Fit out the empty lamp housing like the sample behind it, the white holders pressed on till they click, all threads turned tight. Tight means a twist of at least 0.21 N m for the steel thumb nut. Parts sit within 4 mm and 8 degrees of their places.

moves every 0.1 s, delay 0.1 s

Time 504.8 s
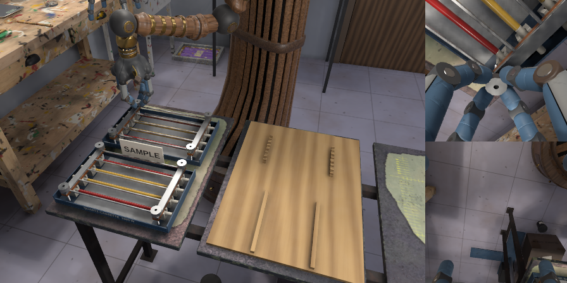C541 R396622612500600500563500423195t500390679i609500679m500609679r391500679e409565714 L433665502500600500460500409020t500520678i519499678m498480679r480500679e514615564

L501498499500509500500t497478486
Lt497478486
Lt497478486
Lt497478486i467517476
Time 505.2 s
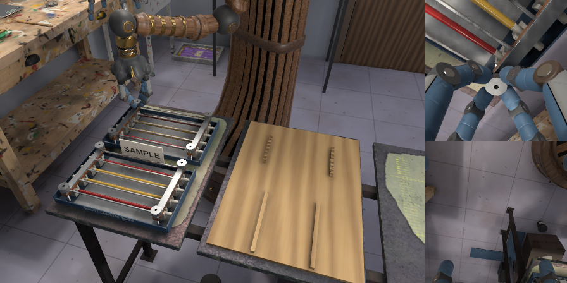C541 R396622612500600500563500423195t500390679i609500679m500609679r391500679e409565714 L433665502500600500454500411020t500519678i519499678m498480679r480500679e514615564

L501498500500504500500t498483490i472510482m510530480r528491482
L501498500500507500500t499494497i491504495m504510495r509496495
L501498500500510501500t500501500i501500500m500499500r500499500
L501498500500511501500t500501500r499499500
L502498500500510500500t500501500i501502500m502499500r499498500
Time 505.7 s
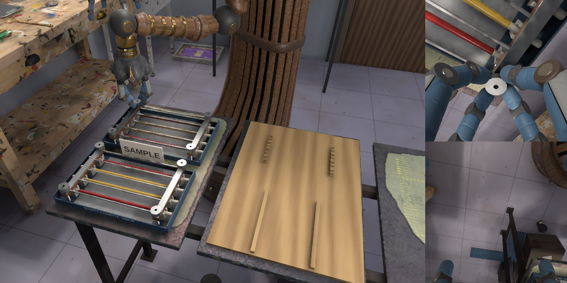C541 R396622612500600500563500423195t500390679i609500679m500609679r391500679e409565714 L432665502500600500445500416024t500522679i522497679m496478680r478502679e515616563

L502494500500506500500t500502499i501502499m502499499r498498499
L502489499t500504499i505502499m502495499r496498499
L501481500t500505499i506502499m502494499r495499499e491495503
L502474500t500503500i504501500m502497500r497500500e489493504
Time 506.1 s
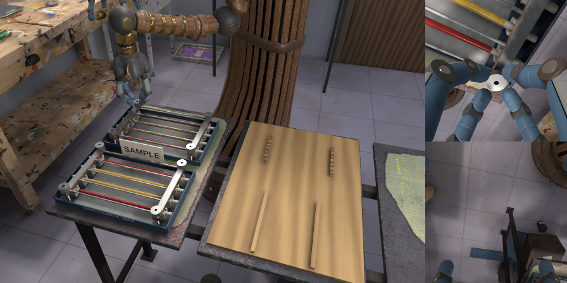C541 R396622612500600500563500423195t500390679i609500679m500609679r391500679e409565714 L433661502500600500441500419030t500525678i524499678m498475679r475500678e514616563

L505469502500496500500t500506501i507501501m501494501r494500501e490494504
L509468503500491500500t500511501i511500501m501490501r489500501e490494507
L511472504500488500500t500515500i515500500m500485500r485500500e484490522
L513478505500486499500t500517500i517500500m500482500r483500500e479484533
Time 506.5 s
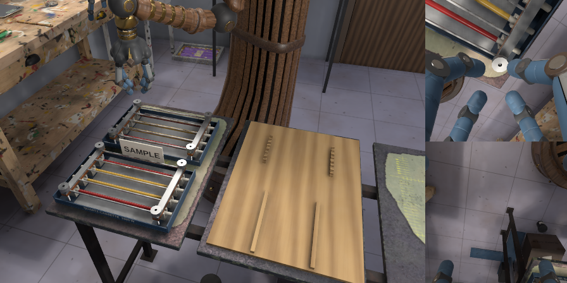C541 R396622612500600500563500423195t500390679i609500679m500609679r391500679e409564714 L435648503499600500448499414049t500535679i534500679m500466679r466500679e511614565

L514482507500485499500t500517500i518500500m500481500r482500500e480483534
L517481508500482499500e481481535
L527476511500471499500e481476543
L538470515500459499500i503500500r497500500e483472550
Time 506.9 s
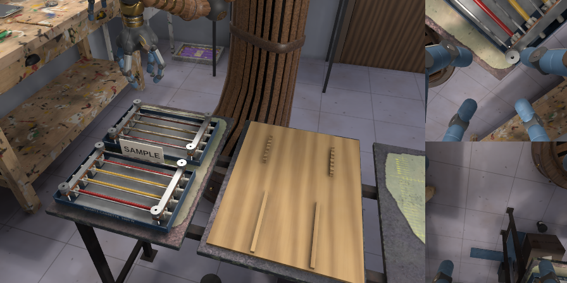C541 R396623612500600500563500423195t500390679i609500679m500609679r391500679e409565714 L441640506499600500473500404088t500554679i553500679m500447679r447500679e504607580

L545469519500454498500e487471550
L548472521500453498500e492473546
L547480520501452498500e497476540
L544487518501453498500e498476536
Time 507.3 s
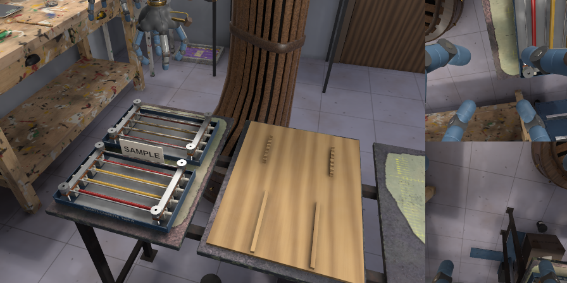C541 R396622612500600500563500423195t500390679i609500679m500609679r391500679e409565714 L462627515498600500548501412090t500555679i555500679m500445679r445500679e500594605

L537494514501460498500e492467537
L529498511501469498500e490467531
L520500509500478498500e491471523
L513500505500486498500e489474517
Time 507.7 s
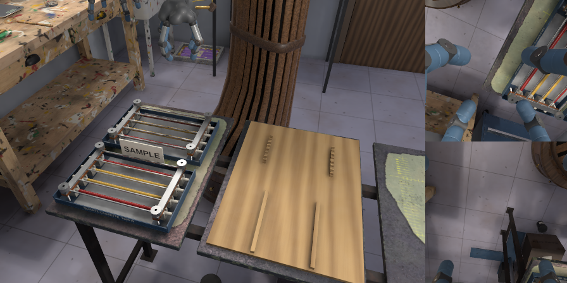C541 R396622612500600500563500423195t500390679i609500679m500609679r391500679e409564714 L475625521498600500584501446090t500555679i555500679m500445679r445500679e497581619

L507500502500493498500e491482510
L503500500
L502500500
L502499500500500500500
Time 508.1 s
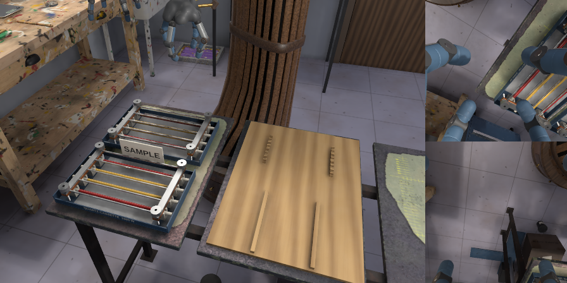C541 R396622612500600500563500423195t500390679i609500679m500609679r391500679e409565714 L476625521500600500587500451090t500555679i555500679m500445679r445500679e494576621

hold
hold
L501500500
hold
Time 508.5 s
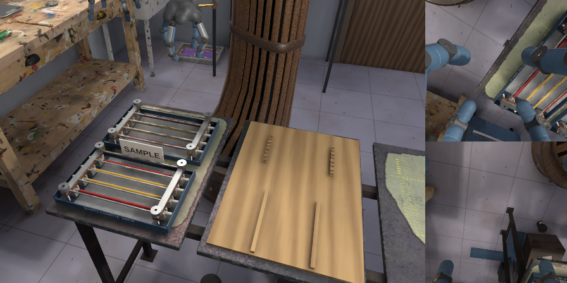C541 R396622612500600500563500423195t500390679i609500679m500609679r391500679e409565714 L477625521500600500587500451090t500555679i555500679m500445679r445500679e495576621

hold
hold
hold
hold
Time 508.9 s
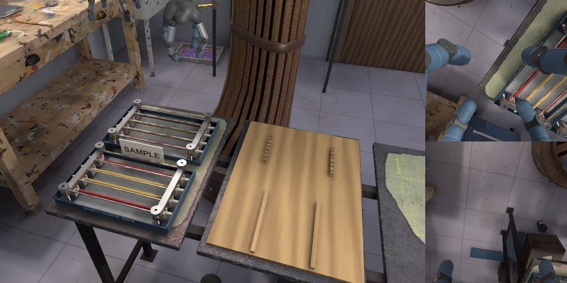C541 R396622612500600500563500423195t500390679i609500679m500609679r391500679e409565714 L477625521500600500587500451090t500555679i555500679m500445679r445500679e495576621

done
